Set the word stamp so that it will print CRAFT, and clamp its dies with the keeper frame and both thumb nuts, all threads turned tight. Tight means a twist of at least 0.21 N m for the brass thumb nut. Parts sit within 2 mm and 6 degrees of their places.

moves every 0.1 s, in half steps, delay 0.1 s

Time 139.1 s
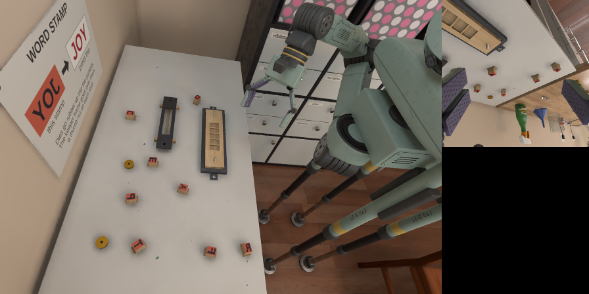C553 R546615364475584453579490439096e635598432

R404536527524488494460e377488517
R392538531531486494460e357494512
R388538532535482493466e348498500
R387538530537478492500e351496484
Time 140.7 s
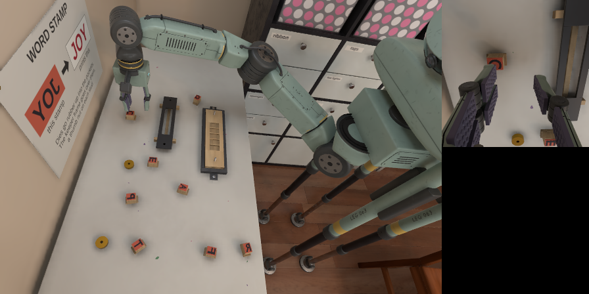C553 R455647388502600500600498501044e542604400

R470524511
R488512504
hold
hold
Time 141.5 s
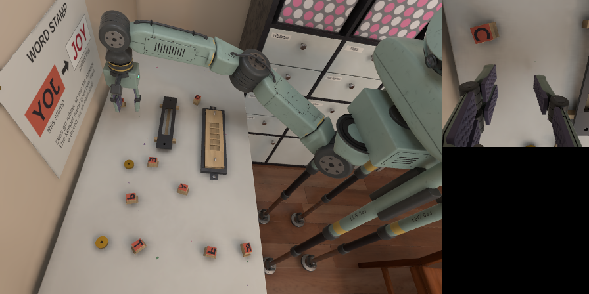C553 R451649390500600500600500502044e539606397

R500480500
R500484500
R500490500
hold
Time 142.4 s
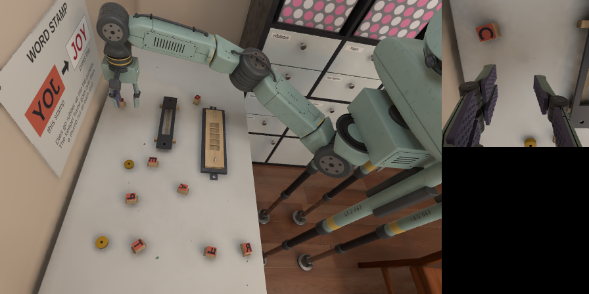C553 R449645390499600500600501502044e537605397

B534477500
B533478500
B521486500
hold
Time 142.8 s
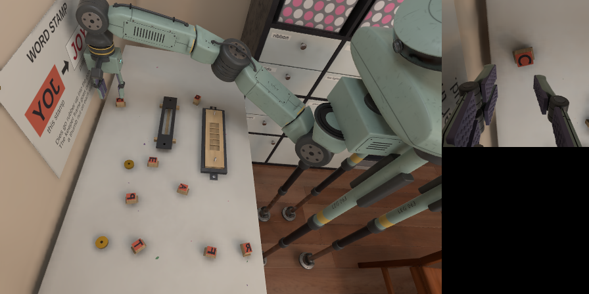C553 R435647399500600500600500502044e524605405

hold
hold
hold
hold
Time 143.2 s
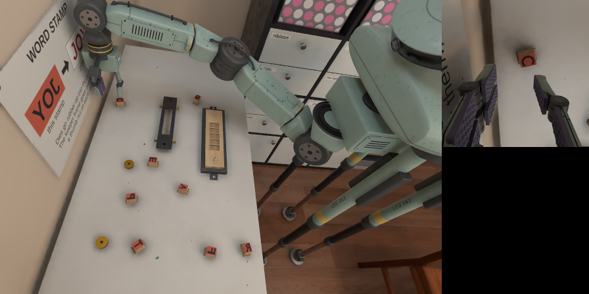C553 R436646399500600500600500502044e524605405

hold
R507504502
R515510506
R526514510
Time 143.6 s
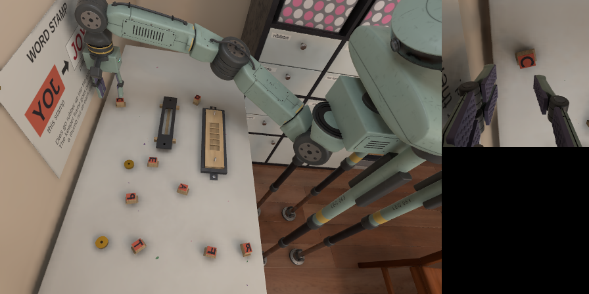C553 R438647399500600500600500502044e525605408

R533514513
R529514511
R519512508
R510506503
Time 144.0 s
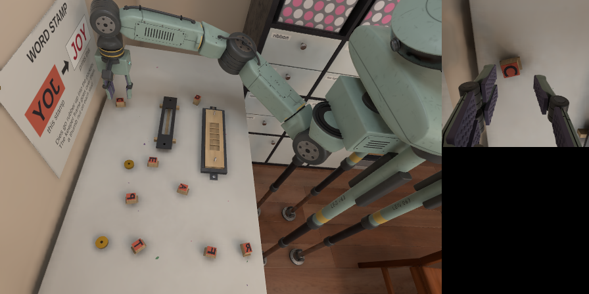C553 R443649401499600500600501502044e530606415

hold
hold
hold
R491504502500486500500
R485508504502472499500
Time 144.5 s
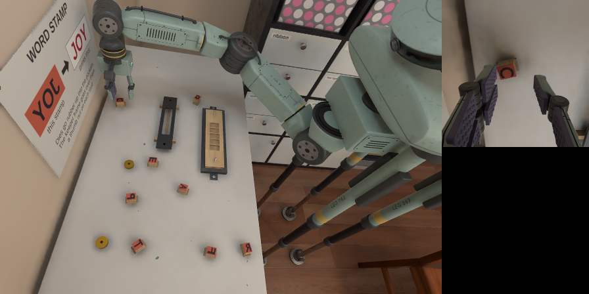C553 R443650402500600500600500503044e531606416

R484516502502468499500
R487524503500470500496
R491528502500482500500e497510500
R497528502500494500490
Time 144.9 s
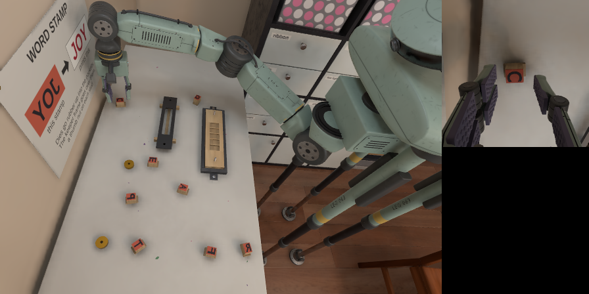C553 R440654402500600500597500525042e528609414

R500520500
R500514500
R500508500
hold
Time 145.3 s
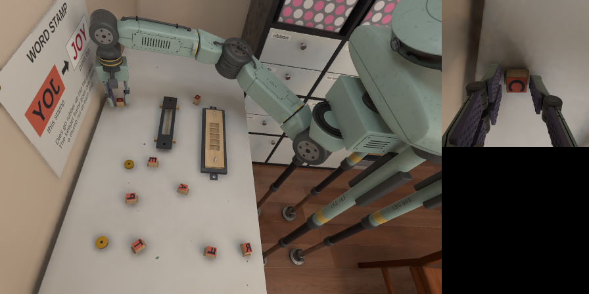C553 R440658402500600500597500526034e528611415

hold
R500498500500500500478
hold
hold
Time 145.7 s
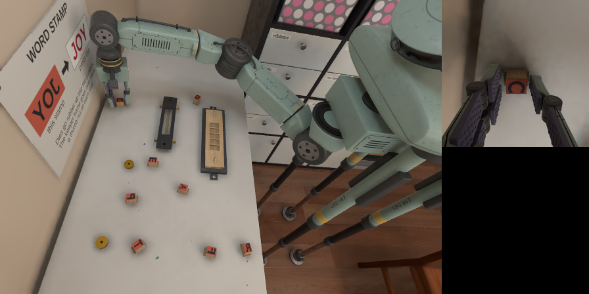C553 R440658403500600500597500526030e529611415

hold
hold
hold
hold
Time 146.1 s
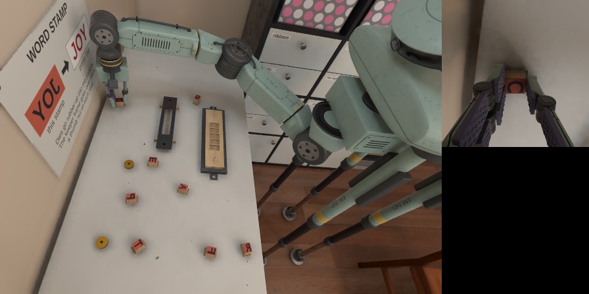C553 R440658403500600500597500526023e528611415

hold
hold
hold
R500472500
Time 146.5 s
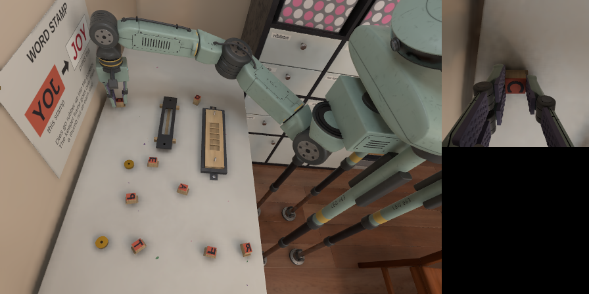C553 R440658403500600500597500526023e528611415

R502444499
R515436496
R533448494500502500500e527466515
R564464491500504500500e550468545
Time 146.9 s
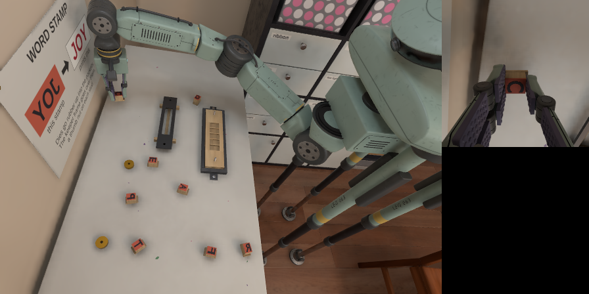C553 R442648402500600500597500526023e531605415

R590476486499506498500e572474563
R608488482499508498500e584480569
R616496480499508498500e588484564
R624500480498512497500e594486559
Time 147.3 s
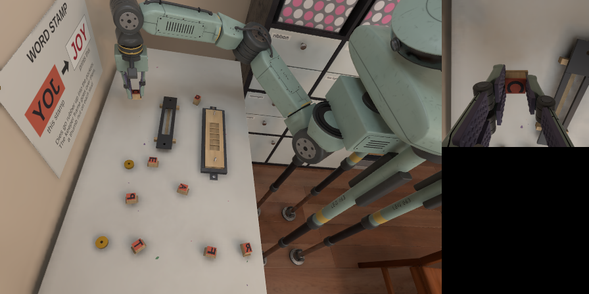C553 R462643399499600501598501521023e549600429

R624500480498514497500e590486547
R622502478498514497500e589488540
R620502478498514497500e587490534
R622502478498512497500e588490528
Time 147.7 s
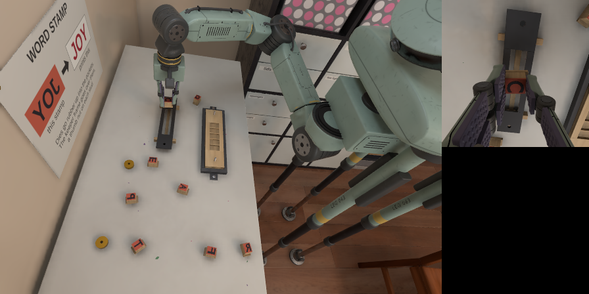C553 R488643394499600501599501512023e569597439

R622502478499510496500e591490523
R616506480499508496500
R600510483498508497500
R574518488
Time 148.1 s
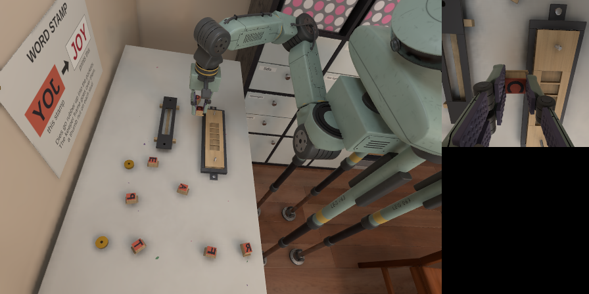C553 R510643390499600501600501505023e583596442

R549524492499502498500
R522526496
R506526498
R500516500
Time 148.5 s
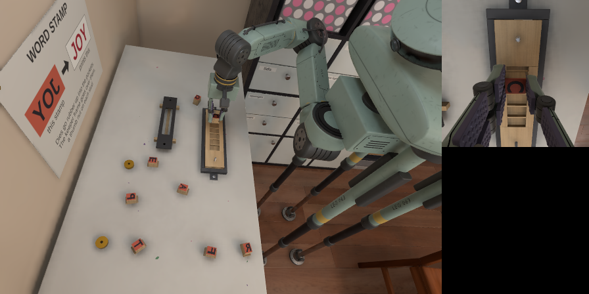C553 R522648389500600500600500503023e592599445

R500506500
hold
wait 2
R503502498
R503506498
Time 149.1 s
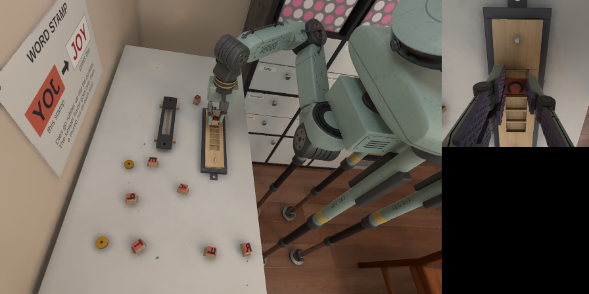C553 R522650389500600500600500503023e592599445

R502508499
R500508500
R500508500
R500508500
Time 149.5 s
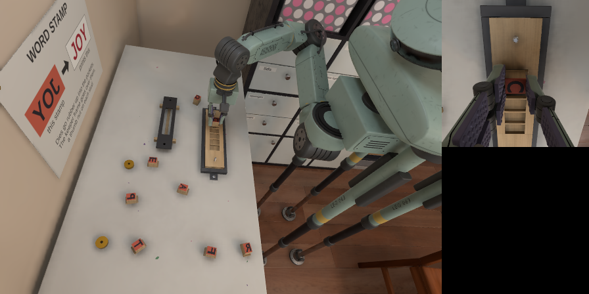C553 R522652388500600500600500503023e592600445

R500508500
R500510500
R500508500
R500506500
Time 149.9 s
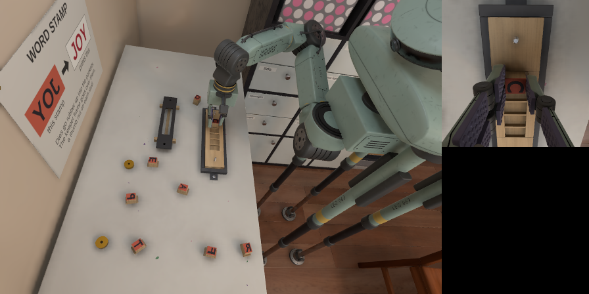C553 R522653388500600500600500503023e592601445

hold
hold
R500500500
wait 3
R500500500500500500511
hold
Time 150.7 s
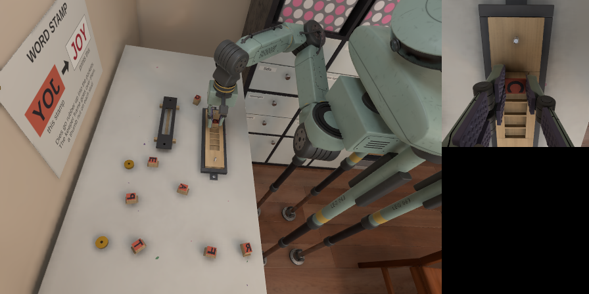C553 R522653388500600500600500503024e592601445

hold
hold
R500494500
R500478500
